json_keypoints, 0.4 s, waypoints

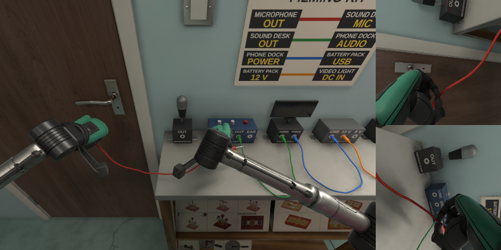R 507 -121 87, 21 -58 -79, 96 27 6, 0, tips 17 37 106, 19 54 108, 7 44 66, -10 42 59, -21 40 53. L 518 296 107, 31 53 -79, -89 45 -5, 0, tips 17 -36 106, 19 -53 108, 6 -44 66, -10 -42 58, -22 -41 53. Base. Head 0 34. Camera 127 0 498, 78 0 -63, 0 -100 0
{"right": {"points": [481.9, -50.9, 181.6, 497.4, -123.2, 86.6, 516.6, -117.9, 87.8], "thumb": [17.5, 36.6, 106.2], "index": [19.3, 53.9, 107.9], "middle": [6.8, 44.4, 66.0], "ring": [-10.1, 41.7, 58.7], "little": [-21.4, 40.4, 53.2]}, "left": {"points": [480.9, 232.3, 201.8, 509.5, 300.8, 107.0, 527.3, 291.8, 108.0], "thumb": [17.2, -36.2, 106.5], "index": [18.9, -53.3, 108.3], "middle": [6.4, -43.9, 65.8], "ring": [-9.7, -42.1, 58.3], "little": [-21.8, -40.7, 53.0]}, "base": [0.0, 0.0, 0.000], "head": [0.001, 0.593]}

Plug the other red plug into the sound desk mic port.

{"right": {"points": [459.1, -67.8, 225.1, 493.6, -131.3, 128.8, 510.4, -120.5, 129.8], "thumb": [18.4, 41.6, 104.2], "index": [19.6, 48.3, 105.5], "middle": [6.8, 44.4, 64.4], "ring": [-10.1, 42.3, 57.8], "little": [-21.1, 40.9, 52.7]}, "left": {"points": [455.1, 173.2, 241.1, 499.4, 229.4, 144.3, 514.2, 215.6, 145.2], "thumb": [18.1, -42.6, 103.4], "index": [19.8, -46.8, 104.8], "middle": [6.4, -44.7, 62.7], "ring": [-10.2, -43.2, 56.3], "little": [-21.7, -41.2, 52.0]}, "base": [0.0, 0.3, 0.000], "head": [0.001, 0.591]}
